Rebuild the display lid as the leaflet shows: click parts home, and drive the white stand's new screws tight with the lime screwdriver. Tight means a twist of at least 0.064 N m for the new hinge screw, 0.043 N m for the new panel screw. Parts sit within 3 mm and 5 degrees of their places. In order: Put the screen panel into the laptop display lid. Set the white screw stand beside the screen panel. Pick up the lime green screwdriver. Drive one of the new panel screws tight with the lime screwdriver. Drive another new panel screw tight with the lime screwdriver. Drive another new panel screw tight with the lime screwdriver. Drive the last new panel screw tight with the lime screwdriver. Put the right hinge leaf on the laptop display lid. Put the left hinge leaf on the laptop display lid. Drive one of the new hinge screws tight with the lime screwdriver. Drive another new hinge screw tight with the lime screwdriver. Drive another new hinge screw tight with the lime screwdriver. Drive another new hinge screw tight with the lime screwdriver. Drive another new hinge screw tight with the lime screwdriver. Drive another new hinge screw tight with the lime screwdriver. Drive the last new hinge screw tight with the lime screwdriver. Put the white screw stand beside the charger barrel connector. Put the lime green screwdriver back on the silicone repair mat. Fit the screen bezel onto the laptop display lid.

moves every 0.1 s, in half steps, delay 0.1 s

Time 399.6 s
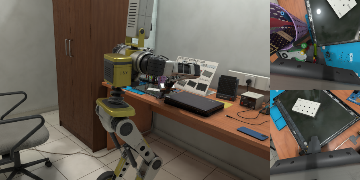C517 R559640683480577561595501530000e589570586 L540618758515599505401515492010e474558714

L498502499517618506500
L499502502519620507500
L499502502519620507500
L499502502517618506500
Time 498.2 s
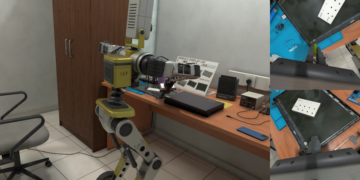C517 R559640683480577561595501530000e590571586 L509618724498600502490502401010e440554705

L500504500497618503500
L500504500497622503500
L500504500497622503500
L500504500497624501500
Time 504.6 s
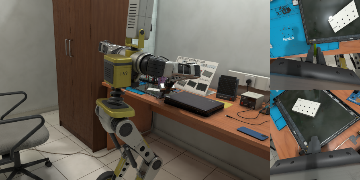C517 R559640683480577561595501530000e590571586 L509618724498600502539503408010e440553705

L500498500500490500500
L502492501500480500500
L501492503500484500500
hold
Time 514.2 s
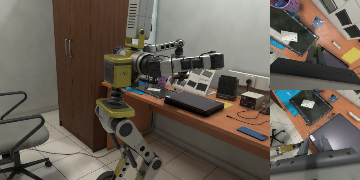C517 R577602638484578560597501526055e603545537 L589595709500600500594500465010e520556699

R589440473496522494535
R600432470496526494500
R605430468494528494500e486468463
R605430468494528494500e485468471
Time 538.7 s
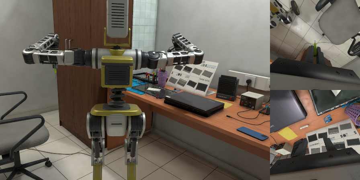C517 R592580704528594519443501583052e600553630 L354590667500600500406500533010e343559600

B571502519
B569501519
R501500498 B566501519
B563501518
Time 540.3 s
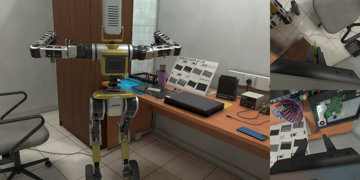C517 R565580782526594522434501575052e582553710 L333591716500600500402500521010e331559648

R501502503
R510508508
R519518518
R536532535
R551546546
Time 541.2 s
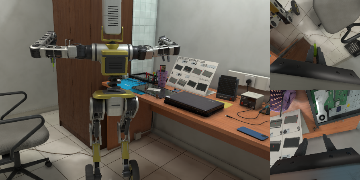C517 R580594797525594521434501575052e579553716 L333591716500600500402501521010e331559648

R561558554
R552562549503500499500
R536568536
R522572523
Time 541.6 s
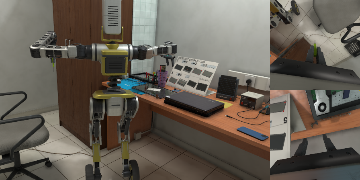C517 R593607808525594522433500574052e574554725 L333591716500600500402500521010e331559648

R513574511
R506570506
R503554503e494510511
R502534501e497504508
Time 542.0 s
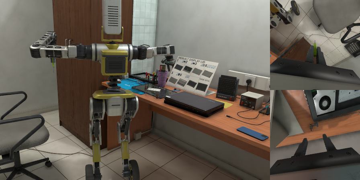C517 R595622810525594523433500574052e572558728 L333591716500600500402501521010e331558648

R500514500
R500504500
hold
hold
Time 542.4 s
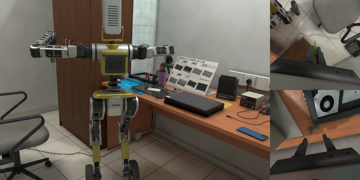C517 R595625811525594523433500574052e572558728 L333591716500600500402501521010e331558648

R500500500
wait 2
R503512503
R506526506
R510544508498498499500
R513552511
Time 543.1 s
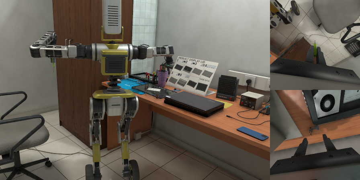C517 R596629811525594523433500574052e569560731 L333591716500600500402501521010e331558648

R511548510500498500500
R508534507
R507522505
R505514504500500500500
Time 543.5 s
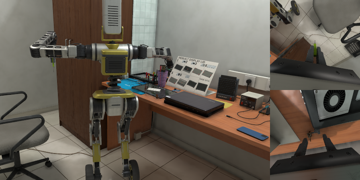C517 R598638813525594522432500573052e565565735 L333591716500600500402501521010e331558648

hold
hold
hold
hold
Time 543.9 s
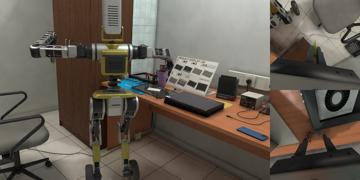C517 R599640814525594522432500574052e564566736 L333591716500600500402501521010e331558648

R500500500500500500460
R500500500500500500460
R500500500500500500460
hold
hold
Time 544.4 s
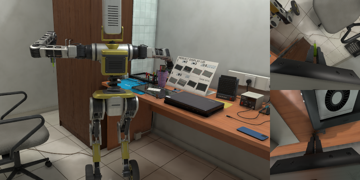C517 R599639814525594523432500574004e564566736 L333591716500600500402501521010e331558648

R500502500
hold
hold
R500496500
R500488500
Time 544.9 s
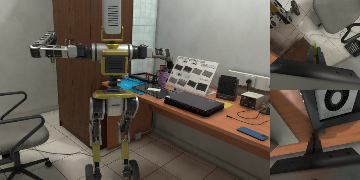C517 R599639814525594522432500574004e564566736 L333591716500600500402501521010e331558648

R500472500
R498456499
R492444497
R488440498
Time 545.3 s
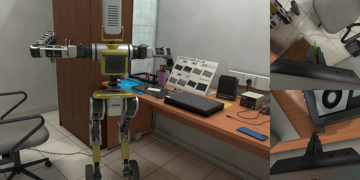C517 R598631813525594522432500573004e567561733 L333591716500600500402501521010e331558648

R488454498
R488472498
R494486498
hold
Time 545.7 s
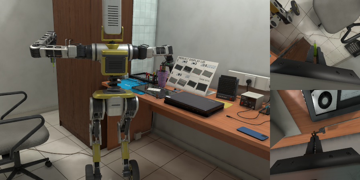C517 R596623813525594522432500574004e569558731 L333591716500600500402501521010e331558648

R500500500
hold
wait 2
R500488500
R497474497
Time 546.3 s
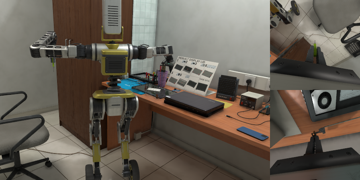C517 R596623813525594522432501574004e569558731 L333591716500600500402501521010e331558648

R484458486499500502500
R467450473497500503500
R444452454494500506500
R425460437493500508500
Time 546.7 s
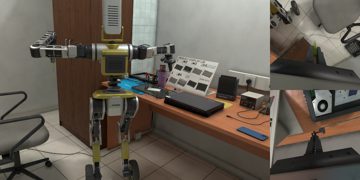C517 R589613807523595520432501573004e575555724 L333591716500600500402501521010e331558648

R412468426492500510500
R403474420490500509500
R400476417490500509500
R400476417490500511500
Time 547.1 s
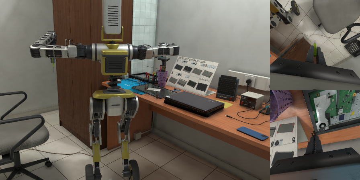C517 R569606790517597515432500573004e581555713 L333591716500600500402501521010e331558648

R400476417490500511500
R400476417490500511500
R400476417490500511500
R400476417490500511500
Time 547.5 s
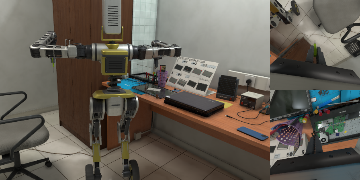C517 R548601773510599509432500573004e583556709 L333591716500600500402501521010e331558648

R400476417490502509500
R402476418490500509500
R408476424490500509500
R422480433490500509500e489482517
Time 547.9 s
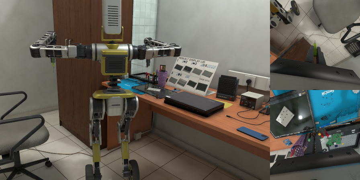C517 R527596756504600504432500573004e582555711 L333591716500600500402500521010e331558648

R443486452493500508500e491480514
R464492470
R481496487
hold
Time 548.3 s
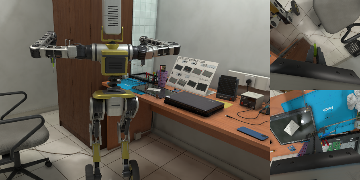C517 R519594748501600501432500573004e580552713 L333591716500600500402501521010e331559648

R498500499499500502500
hold
B499500499
B492500496
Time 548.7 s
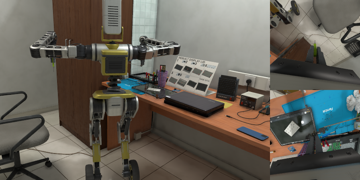C517 R519594748500600500432500574004e581552713 L333591716500600500402501521010e331559648

B480500490
B466501482
B454501475
L501498498 B445501471
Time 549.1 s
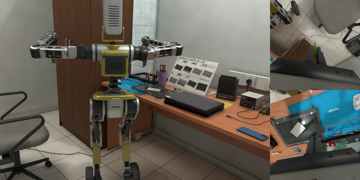C517 R526594733500600500436500577004e586552694 L339591710501600499403501526010e334559642

B440501468
R503500499 B439502468
L500500500 B442502469
B448502472
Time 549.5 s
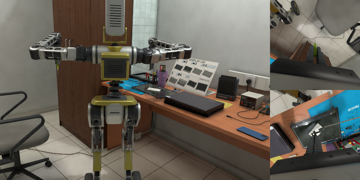C517 R539594700500600501444500583004e595552657 L350590696500600500406500535010e338559629

B458501477
R497500501 B470500484
R497500503 B484500491
L499502502
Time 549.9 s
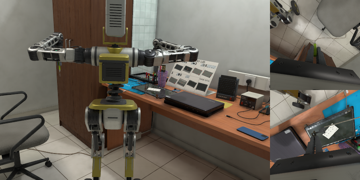C517 R544593682500600501448500585004e597552636 L356590688500600500408500540010e340559621

R499502504498500499500
hold
hold
hold
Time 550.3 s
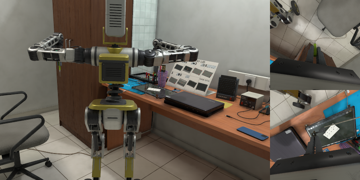C517 R544594683501600500448500585004e597552637 L356591688500600500408501540010e340559622

hold
R491506507498508499500
R479514518497520497500
R459526536495540492500
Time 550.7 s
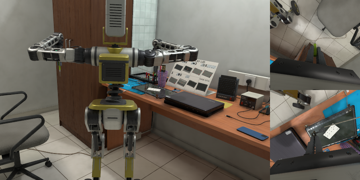C517 R541595685502600498454502589004e596550641 L356591688500600500408500540010e340559622

R441536551493556489500
R429544559493564489500
R426548563496570488500e424474609
R424550564497572484500e413480605
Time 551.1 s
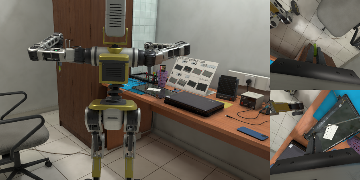C517 R528604697509599490499510600004e583544663 L356591688500600500408500540010e340558622

R423548566498572482500e405494597
R423548566499572480500
R423550566499572478500
R427552561501568479500
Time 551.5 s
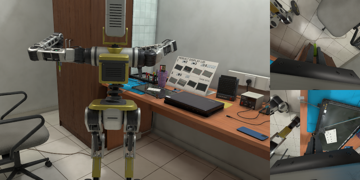C517 R511615711516597481552508585004e561545683 L356591688500600500408500540010e340559622

R435556555503560480500
R453564541504542484500
R472568524503526491500
R489554513501512496500
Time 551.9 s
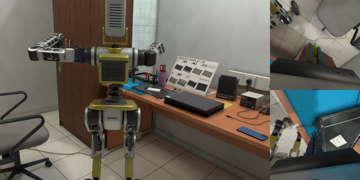C517 R500628719521595476577499564004e544553691 L356591688500600500408500540010e340559622

R498534506500504500500
R500516500
hold
hold
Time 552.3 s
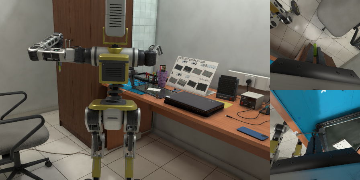C517 R500633720520595476578499562004e542556692 L356591688500600500408501540010e340559622

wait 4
R499506502
R499512502502500501500
R500514500
R500510500
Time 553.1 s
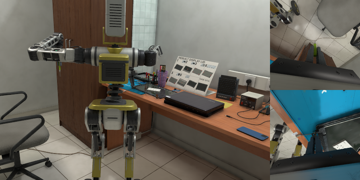C517 R500635720520595477578499562004e542557692 L356591688500600500408501540010e340559622

hold
hold
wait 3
R499500502
hold
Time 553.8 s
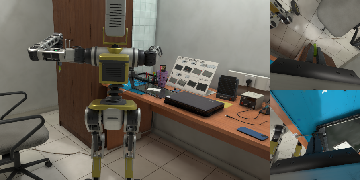C517 R500636720520595477578499562004e542557692 L356591688500600500408501540010e340559622

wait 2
R500502500
R500504500
R500506500
R500508500
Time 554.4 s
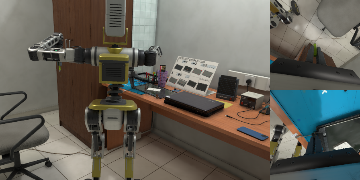C517 R500636720520595477578499562004e542558692 L356591688500600500408501540010e340559622

R500506500
hold
hold
R503502499499500502522
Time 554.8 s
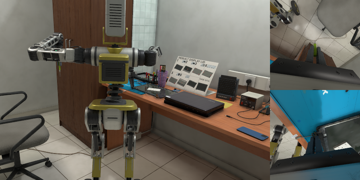C517 R499637720520595477578499562004e541558692 L356591688500600500408501540010e340559622

hold
hold
hold
hold
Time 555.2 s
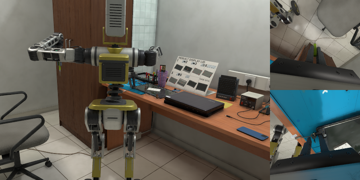C517 R500637720519595477578499562026e542558692 L356591688500600500408501540010e340559622

hold
R499492504
R495478507
R489450513
R485428518
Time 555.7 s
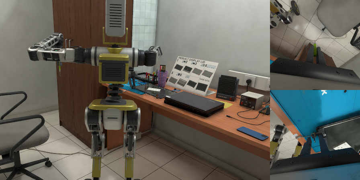C517 R499634721519595477578499562026e541556692 L356591688500600500408501540010e340559622

R486430516
R490450511
R494474506
hold
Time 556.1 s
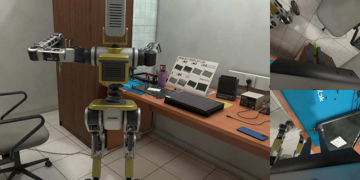C517 R496621724519595477578499562026e539551692 L356591688500600500408501540010e340559622

hold
hold
hold
R509516503509500505474
R519534507518500515500
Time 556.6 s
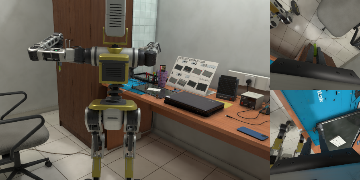C517 R497622725518596479578499562024e541551692 L356591688500600500408501540010e340559622

R530554511527500525500e578506477
R534564512534500529500e590512469
R527558508526500522500
R514544503515500512500
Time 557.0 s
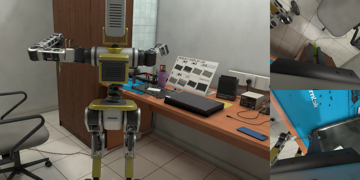C517 R503634727500600499578500562000e557554687 L356590688500600500408501540010e340559622

R503530503507500505500
R501516503
R502506501
hold
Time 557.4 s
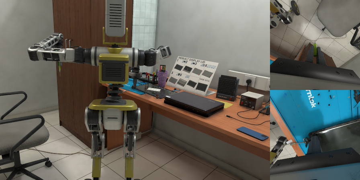C517 R504638727498600502578500562000e558556686 L356591688500600500408501540010e340559622

hold
R500502500
R500506500
R500508500
R500508500
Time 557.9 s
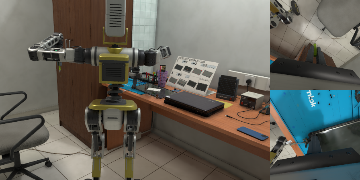C517 R504639727498600502578500562000e558557686 L356591688500600500408501540010e340559622

R498508499
R498508499
R500508500
R500508500
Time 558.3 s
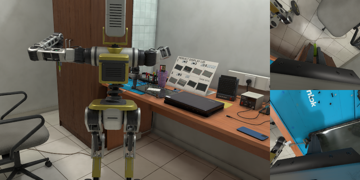C517 R504641727498600502578500562000e558557686 L356591688500600500408501540010e340559622

R500508500
R500500500
hold
hold
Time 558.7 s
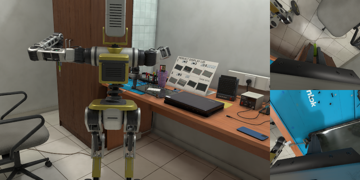C517 R504641727499600502578500562000e558557686 L356591688500600500408501540010e340559622

hold
hold
hold
R499492502
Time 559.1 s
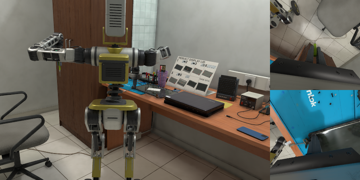C517 R504641727499600502578500562000e558557686 L356591688500600500408501540010e340559622

R499478502
R500452500499500502500
R501430498
R503434499
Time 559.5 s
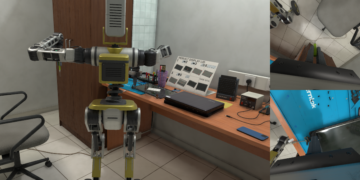C517 R504631727498600502578501562000e560553685 L356591688500600500408501540010e340559622

R500452500
R500476500
hold
hold
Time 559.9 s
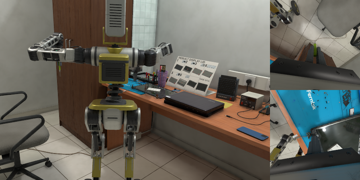C517 R504625727498600502578501562000e560550684 L356591688500600500408501540010e340559622

hold
hold
hold
R501502498
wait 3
R495502492500500500526
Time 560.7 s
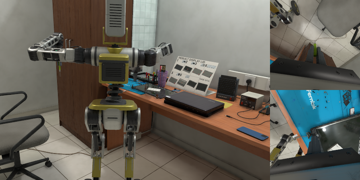C517 R504625727498600502578501562000e561550684 L356591688500600500408501540010e340559622

R489504483500498500500
R482512474500496500500
R479520471500496500500
R485530477
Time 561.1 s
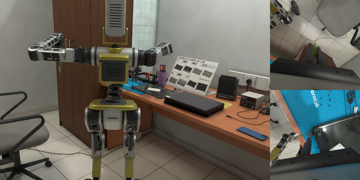C517 R501627723498600502577501564026e560551685 L356591688500600500408501540010e340559622

R491538488500498500500
R497538497
R498530499
R500520500
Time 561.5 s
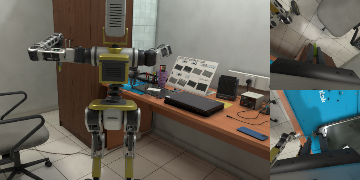C517 R499634721498600502576501564026e559555686 L356591688500600500408501540010e340559622

R500512500
R500506500
hold
hold
